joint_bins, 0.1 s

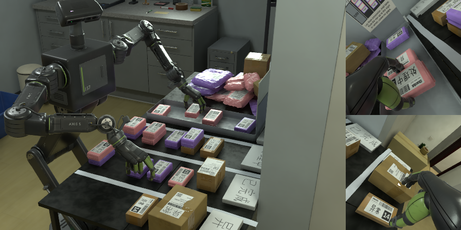R joints 84 61 -93 107 54 -52 51, 543 -254 186, 7 2 -100, 99 14 8, 84, tips 15 -3 125, 24 96 126, 6 96 126, -10 40 66, -21 39 60. L joints 67 107 -112 115 14 -19 78, 304 513 66, 8 3 -100, -98 -20 -8, 62, tips 15 -9 124, 24 -86 125, 6 -86 125, -10 -40 59, -21 -40 53. Torso joints 412. Base. Camera 1377 -1248 1073, -51 74 -45, 83 56 -2

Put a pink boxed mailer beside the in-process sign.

128 128 128 128 128 128 128 225 128 128 128 128 128 128 128 128 128 128 128 128 128 128 128 122 122 144 132 143 117 120 126 128 128 128 128 128 128 128 128 128 128 128 128 128 127 127 128 128 128 128
